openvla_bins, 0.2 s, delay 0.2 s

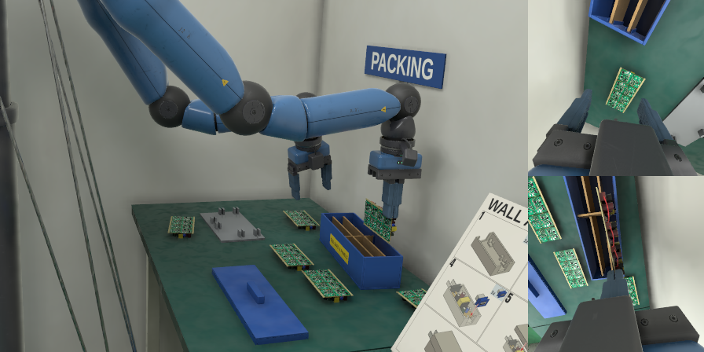R 259 72 1280, -5 97 24, 96 -2 27, 1. L 120 33 1593, 9 87 49, -90 28 -33, 78. Base. Camera 511, 5 -97 -24

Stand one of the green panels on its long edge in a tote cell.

128 129 127 127 129 128 1 124 132 135 117 135 136 212 128 128 128
